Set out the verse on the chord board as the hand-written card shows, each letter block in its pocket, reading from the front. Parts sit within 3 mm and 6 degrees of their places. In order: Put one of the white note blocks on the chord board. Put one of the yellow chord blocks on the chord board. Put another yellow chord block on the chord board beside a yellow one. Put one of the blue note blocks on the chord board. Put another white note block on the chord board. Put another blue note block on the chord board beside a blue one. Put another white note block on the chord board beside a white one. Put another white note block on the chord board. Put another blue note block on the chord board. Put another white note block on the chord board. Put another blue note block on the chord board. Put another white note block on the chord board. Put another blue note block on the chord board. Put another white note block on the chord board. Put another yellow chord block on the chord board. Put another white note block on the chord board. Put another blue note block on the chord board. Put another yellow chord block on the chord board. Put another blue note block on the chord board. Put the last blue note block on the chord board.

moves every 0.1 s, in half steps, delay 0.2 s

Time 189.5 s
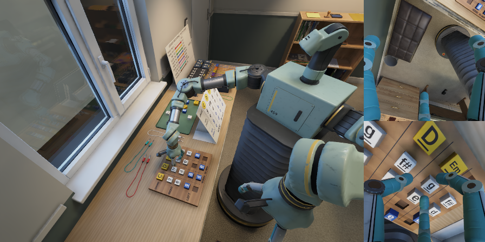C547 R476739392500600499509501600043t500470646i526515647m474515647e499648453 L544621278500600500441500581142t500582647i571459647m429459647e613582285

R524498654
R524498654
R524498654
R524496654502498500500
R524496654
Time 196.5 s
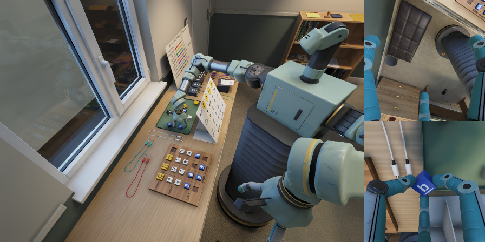C547 R484738453501600500582500558032t500476646i521511646m479512646e521641503 L544621279500600500441500581142t500582647i571459647m429459647e612581285

R547496349500548500500
R551496350500548500500
R555496352500548500500
R559498353498546500500
R560500359498544500500
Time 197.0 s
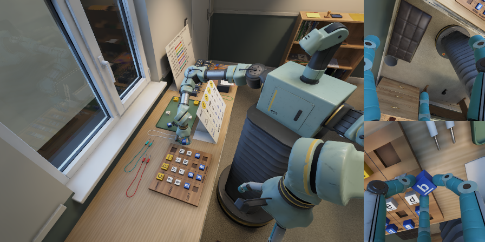C547 R491738420500600500597500526032t500476646i521511646m479512646e510651484 L544621278500600500441500581142t500582647i571459647m429459647e612582285

R557502367500542500500
R549508385500534500500i492498497m507496497
R542516404500526500500
R528526438
R517530463
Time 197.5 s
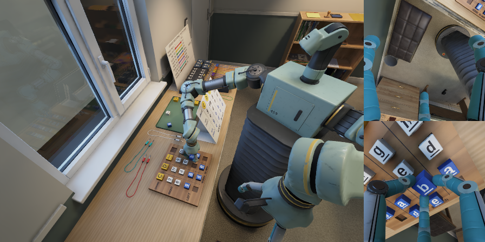C547 R502740391500600500600500496032t500476646i520512646m479512646e504661461 L544621278500600500441500581142t500582647i571459647m429459647e612581285

R506524487500502500500
hold
R502500502
hold
hold
